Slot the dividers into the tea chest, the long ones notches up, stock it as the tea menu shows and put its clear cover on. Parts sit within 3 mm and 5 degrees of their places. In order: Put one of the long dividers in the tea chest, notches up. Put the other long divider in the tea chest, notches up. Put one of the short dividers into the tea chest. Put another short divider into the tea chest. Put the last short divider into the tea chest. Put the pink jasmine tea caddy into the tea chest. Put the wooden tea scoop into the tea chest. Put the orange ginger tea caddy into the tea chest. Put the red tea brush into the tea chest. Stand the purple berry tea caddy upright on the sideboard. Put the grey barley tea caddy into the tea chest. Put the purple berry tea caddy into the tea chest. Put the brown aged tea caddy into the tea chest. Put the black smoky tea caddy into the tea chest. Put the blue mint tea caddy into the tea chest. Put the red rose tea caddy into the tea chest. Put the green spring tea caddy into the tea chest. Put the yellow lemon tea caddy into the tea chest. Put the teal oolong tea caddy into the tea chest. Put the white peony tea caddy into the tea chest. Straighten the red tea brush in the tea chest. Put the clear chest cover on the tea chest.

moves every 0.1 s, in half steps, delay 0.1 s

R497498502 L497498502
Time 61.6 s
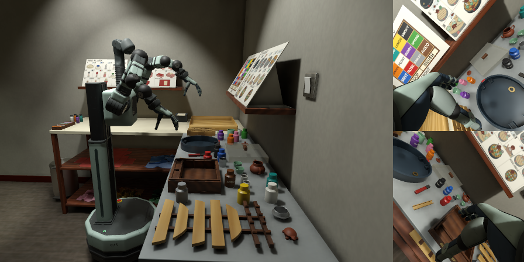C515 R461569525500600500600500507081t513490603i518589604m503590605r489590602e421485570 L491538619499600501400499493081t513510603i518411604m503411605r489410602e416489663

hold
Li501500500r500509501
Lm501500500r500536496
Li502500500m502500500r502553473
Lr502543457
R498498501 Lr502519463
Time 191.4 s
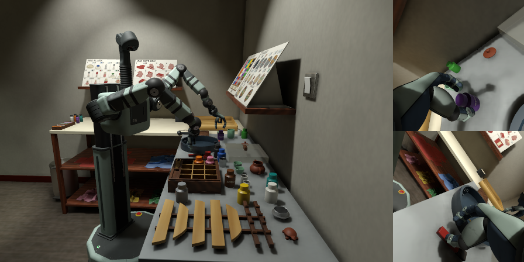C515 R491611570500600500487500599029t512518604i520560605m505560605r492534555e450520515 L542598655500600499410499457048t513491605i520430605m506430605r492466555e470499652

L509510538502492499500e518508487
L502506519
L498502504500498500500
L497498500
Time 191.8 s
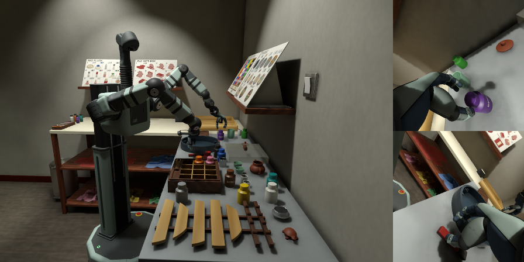C515 R491611570500600500487500599029t512518604i520560605m505560605r492534555e449520515 L543600660500600499412500453048t513491605i520430605m506430605r492466555e472500651

hold
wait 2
R496498498 L495498496
R495498496
L496496495
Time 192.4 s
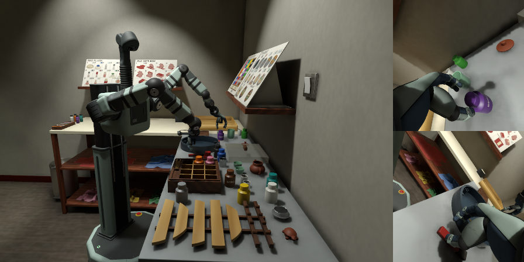C515 R491611569500600500487500599029t512518604i520560605m505560605r492534555e449520515 L543600660500600500412500453048t513491605i520430605m506430605r492466555e472500651

hold
hold
hold
R499516498t500503500i500497500m500497500
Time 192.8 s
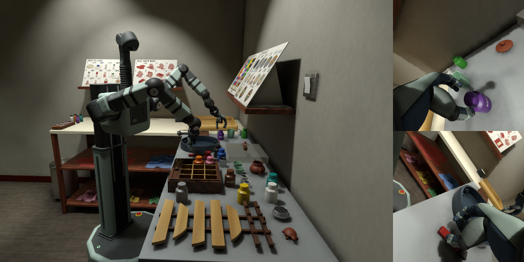C515 R491611569500600501487500599029t512518604i520560605m505560605r492534555e449520515 L543600659500600500412500453048t513491605i520430605m506430605r492466555e472499650

R500532497t500504500i500495500m500496500
R500538497t500504500i500495500m500496500
R502534496497500500500t500504500i500495500m500496500 L497498500
R499520498t500504500i500495500m500496500e508522497
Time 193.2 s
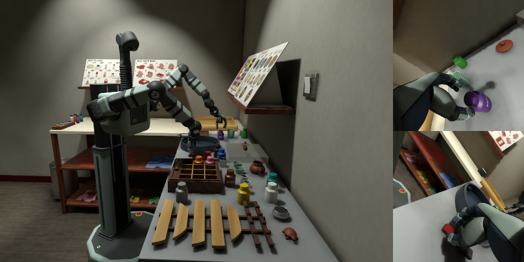C515 R491617569500600500487500599021t513522604i520555605m505556605r492534555e451525516 L543600659500600500412500453048t513491605i520430605m506430605r492466555e472500650

R497506500i500495500m500496500e504512495
Rt500503500i500495500m500495500
Rt500499500i500500499m500498500
Rt501505499i499497499m500499499
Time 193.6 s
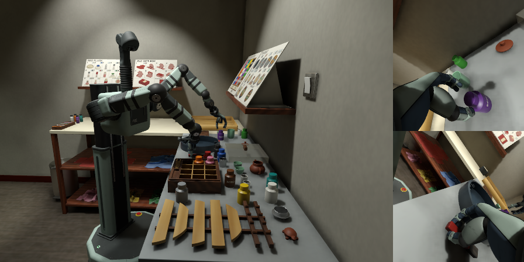C515 R491619568500600499487501599015t512524605i520551606m505552606r492534555e452526515 L543600660500600500412500453048t513491605i520430605m506430605r492466555e472500650

R499496498t501512497i499495498m500497498r500500498
R499478498t502516495i499493498m500495497
R497456500t501514496r500500498
R497434500i499492498m500494498r500500498
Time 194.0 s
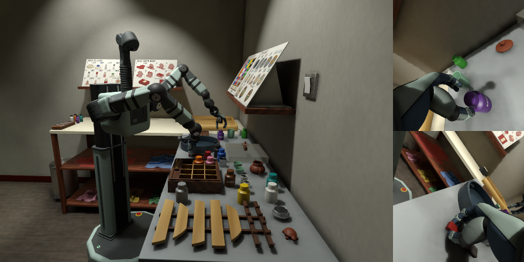C515 R492616568500600499487501599014t513526604i520551605m505552605r492534553e451523515 L543600660500600500412500453048t513491605i520430605m506430605r492466555e472500650

R496422495500502500500r500500498e480456483
R497418482500508500500r500500498
R493424468501518502500
R490448450501528502500r500500498
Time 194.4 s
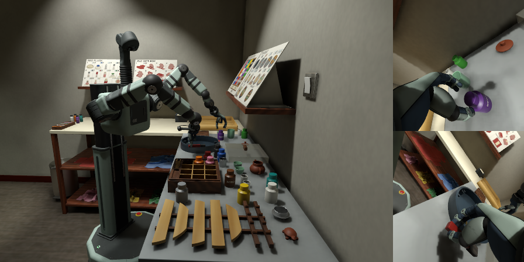C515 R491600566500600499492501600013t512525604i520551606m505552605r492534551e444512509 L543600660500600500412500453048t513491605i520430605m506430605r492466555e472499650

R487472440500534500500
R487490435500538500500
R485496434500538500500r500501498
R485500434498538501500
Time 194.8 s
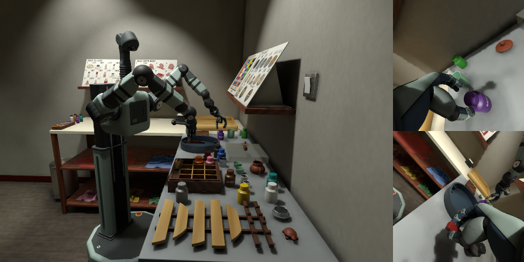C515 R489595554500600500518500598013t512525604i520551606m505552605r492534549e437505499 L543600660500600500412500453048t513491605i520430605m506430605r492466555e472500650

R485500434498538501500
R487498435500538500500
R487498435500538500500t502514495r500501499
R487500435498538501500
